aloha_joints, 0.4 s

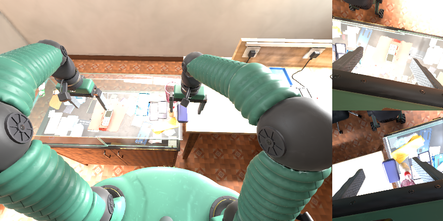R joints -14 18 8 104 -3 58 23, 448 -53 1167, 0 0 -100, 0 100 0, 110. L joints 20 10 -3 107 1 63 -23, 413 339 1210, 0 0 -100, 0 100 0, 110. Torso joints 781. Base. Head 5 60. Camera 101 2 1751, 50 4 -86, 8 -100 0
[0.341, 0.168, -0.056, 1.875, 0.013, 1.099, -0.402, 1.00, -0.244, 0.323, 0.143, 1.809, -0.056, 1.015, 0.409, 1.00, 0.781, 0.000, 0.000, 0.000, 0.081, 1.042]

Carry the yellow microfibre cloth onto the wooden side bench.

[0.342, 0.167, -0.057, 1.876, 0.012, 1.099, -0.403, 1.00, -0.245, 0.320, 0.143, 1.812, -0.055, 1.013, 0.410, 1.00, 0.781, 0.006, -0.007, 0.033, 0.081, 1.042]
